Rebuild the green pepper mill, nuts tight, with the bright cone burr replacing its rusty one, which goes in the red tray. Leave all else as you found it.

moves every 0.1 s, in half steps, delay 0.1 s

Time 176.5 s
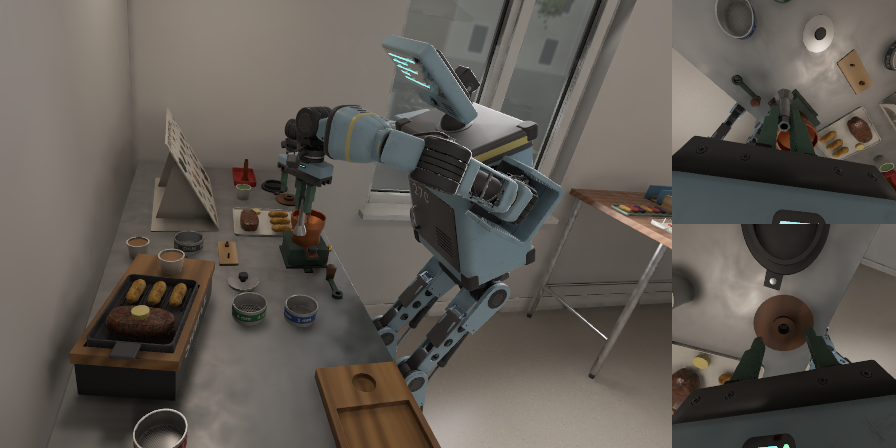C525 R482646622500600500569500572056e530589683 L498607500500600500423500564016e560554453

L514448595500510500500
L514466584502506500500
L509490557502504500500
L504508531
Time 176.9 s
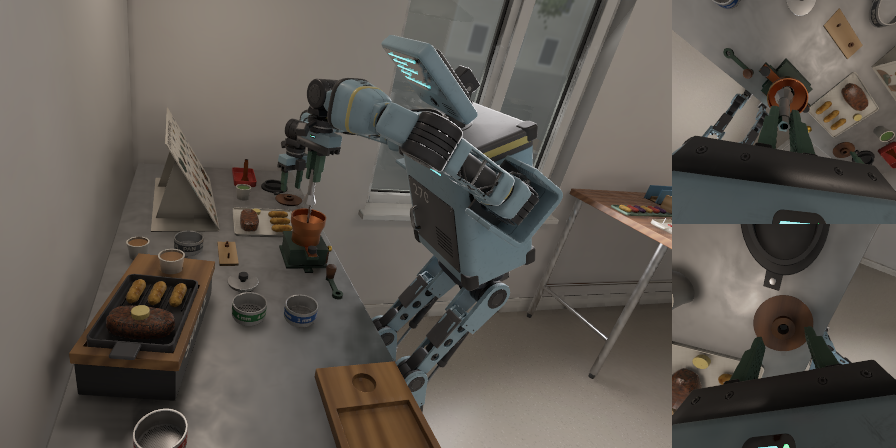C525 R482646622500600500569500572056e530589683 L501596520500600500428499569016e556547465

L502510513
hold
hold
L502504500
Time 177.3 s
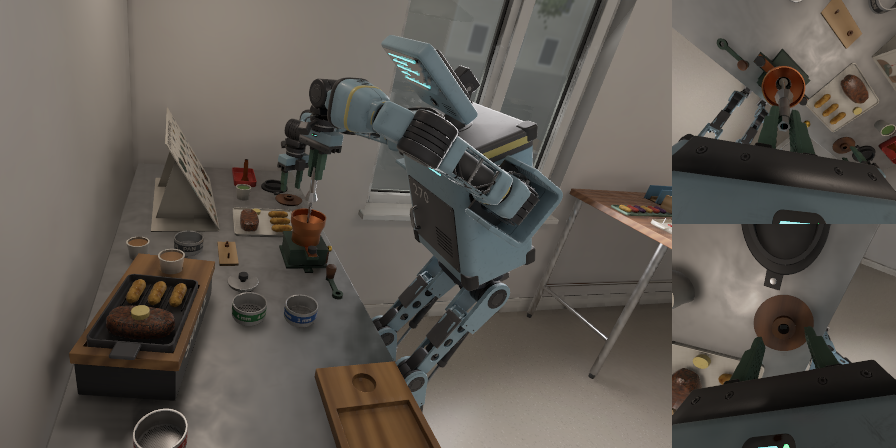C525 R482646622500600500569500572056e530589683 L502597525500600501428499570016e555548468

L502510500
L500512498
L500510498
L500510500
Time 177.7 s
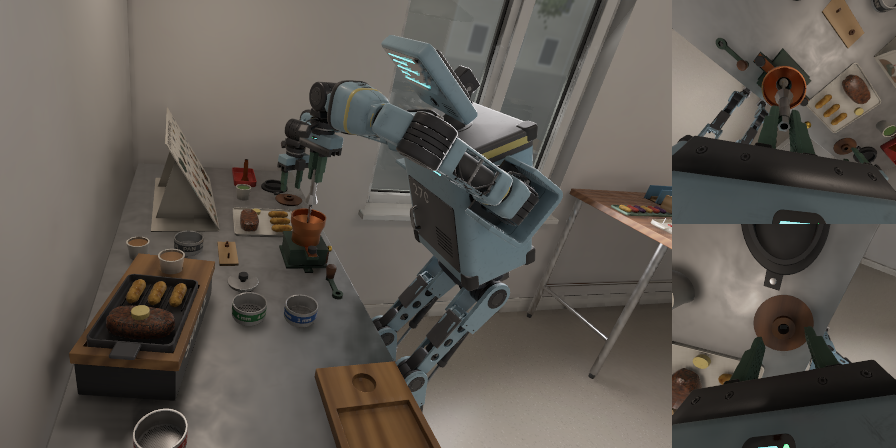C525 R482646622500600500569500572056e530589683 L502599524500600501428499570016e555548467

L500508500
L500504500
hold
hold
R500506500 L500512500
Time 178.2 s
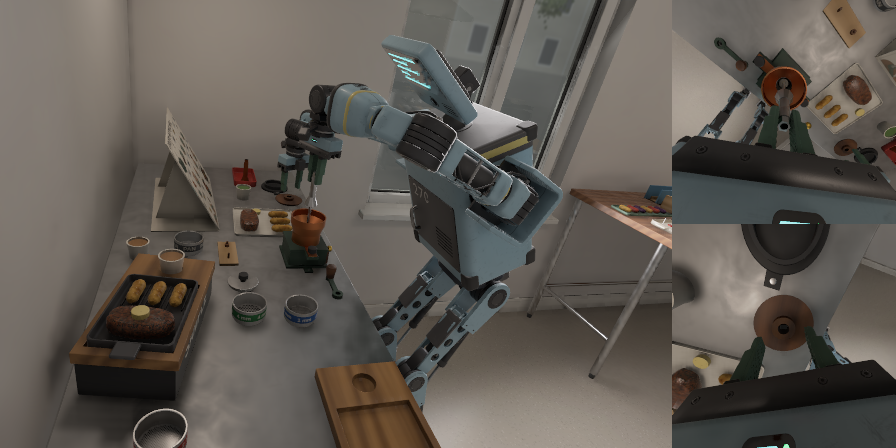C525 R482646622500600500569500572056e530589683 L502600525500600501428499570016e555549467

R500514500 L500526500
R500524500 L500544500e495514497
R498530500 L500558500e493518496
R498530500 L500564502
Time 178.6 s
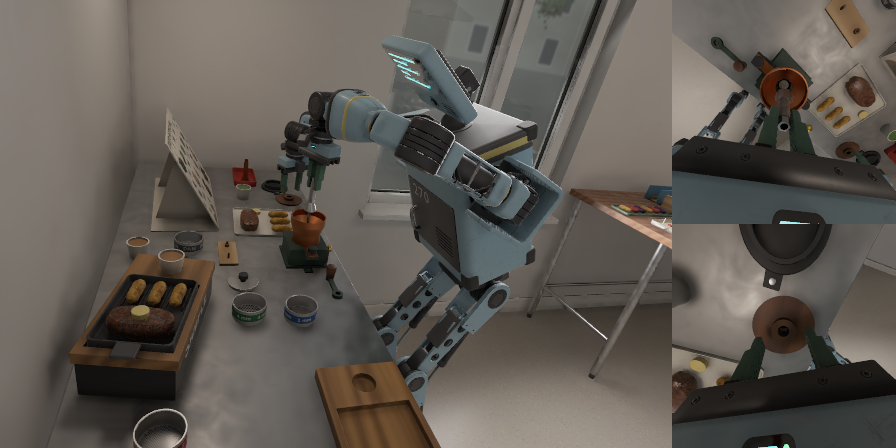C525 R482649622500600500570500572056e530590682 L502606525500600501428499570016e554551466

R500524500 L500564502
R502520500 L502562500
R500512500500500500460 L502554500500500500500
R500506500500500500460 L502538500
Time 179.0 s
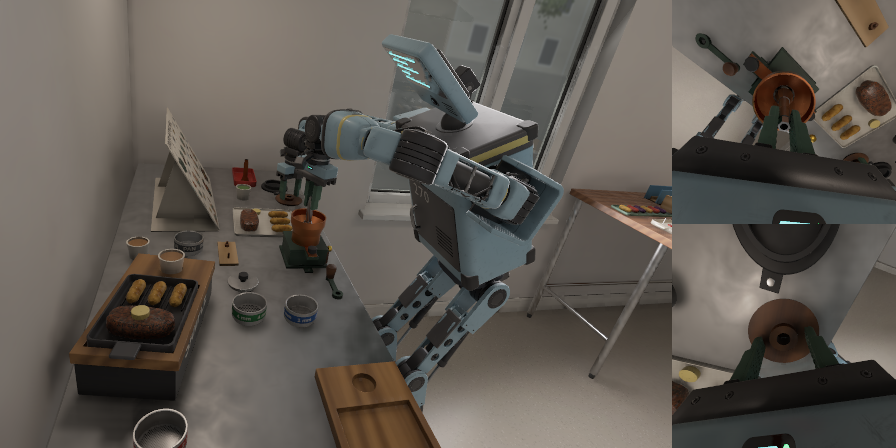C525 R482655622500600500570500572056e530591682 L502620525500600501428499570016e552557465

R500502500500500500460 L502522502
R500500500500500500490 L502510502
R500500500500500500490
R500500500500500500490
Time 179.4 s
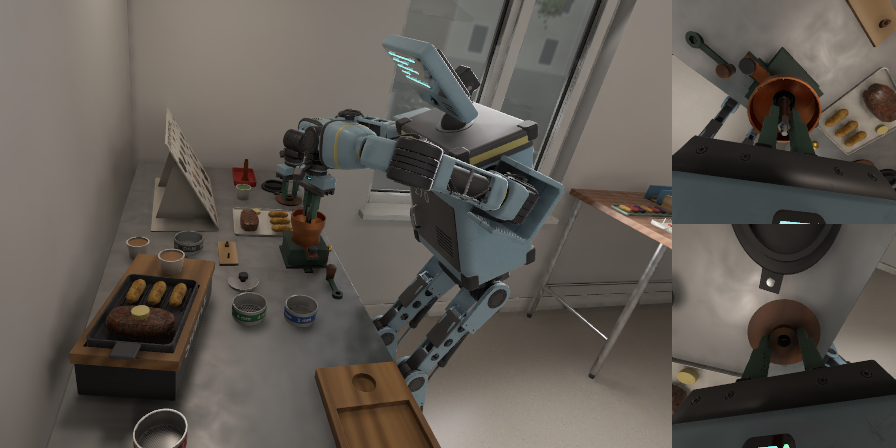C525 R482656622500600500570500572037e530591682 L502626525500600501428499570016e551560465

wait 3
R500494500 L502502502500500500520
R500486500
R500472500 L500500500
R500458498
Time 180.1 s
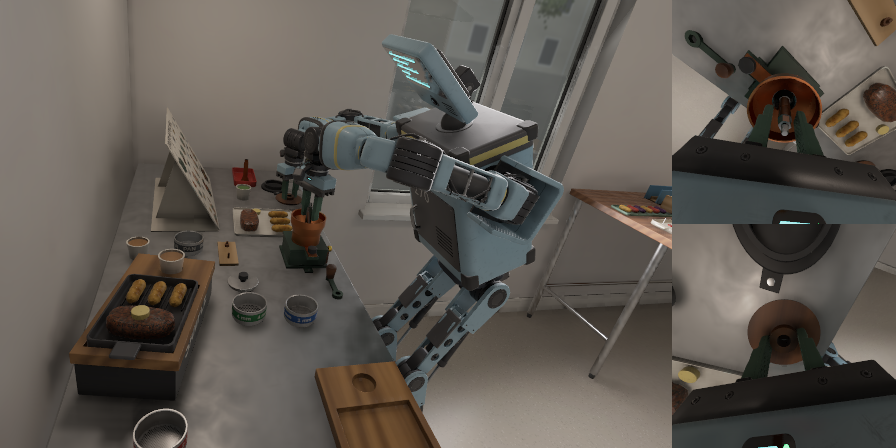C525 R482654622500600500570500572037e530591682 L502626525500600501428500570036e551561465

R503434484 L500496500
R507412467e482478488 L500494500
R512410441 L500486500
R516416422 L500474498
